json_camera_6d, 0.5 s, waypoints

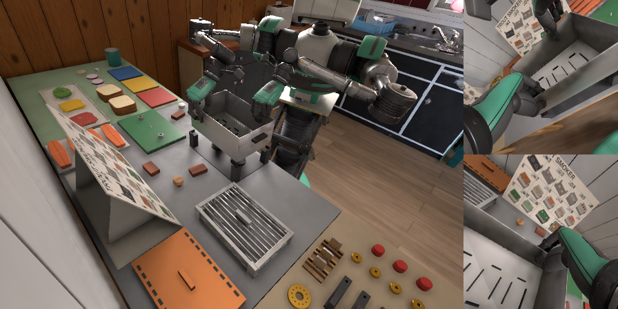R -108 -129 860, -6 76 65, -73 41 -54, 0, tips 15 39 124, 24 51 126, 4 51 124, -10 43 56, -22 42 51. L 100 -133 884, -6 76 65, 74 -40 54, 0, tips 14 -40 123, 25 -52 124, 5 -52 125, -10 -43 56, -22 -42 51. Base. Camera 638, 7 -76 -65
{"right": {"position": [-0.108, -0.129, 0.860], "rotation": [0.676, 0.512, -0.529, -0.734, 0.407, -0.544], "gripper": 0.000, "thumb": [0.015, 0.039, 0.124], "index": [0.024, 0.051, 0.126], "middle": [0.004, 0.051, 0.124], "ring": [-0.010, 0.043, 0.056], "little": [-0.022, 0.042, 0.051]}, "left": {"position": [0.100, -0.133, 0.884], "rotation": [-0.674, -0.509, 0.535, 0.736, -0.404, 0.543], "gripper": 0.000, "thumb": [0.014, -0.040, 0.123], "index": [0.025, -0.052, 0.124], "middle": [0.005, -0.052, 0.125], "ring": [-0.010, -0.043, 0.056], "little": [-0.022, -0.042, 0.051]}, "base": [0.000, 0.000, 0.000]}

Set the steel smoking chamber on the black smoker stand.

{"right": {"position": [-0.106, -0.126, 0.862], "rotation": [0.677, 0.513, -0.528, -0.733, 0.408, -0.544], "gripper": 0.000, "thumb": [0.022, 0.075, 0.104], "index": [0.017, 0.028, 0.114], "middle": [0.005, 0.036, 0.116], "ring": [-0.010, 0.043, 0.056], "little": [-0.022, 0.042, 0.051]}, "left": {"position": [0.099, -0.130, 0.886], "rotation": [-0.673, -0.516, 0.530, 0.736, -0.402, 0.545], "gripper": 0.000, "thumb": [0.019, -0.074, 0.104], "index": [0.021, -0.040, 0.119], "middle": [0.005, -0.035, 0.114], "ring": [-0.011, -0.042, 0.056], "little": [-0.021, -0.041, 0.051]}, "base": [0.000, 0.000, 0.000]}
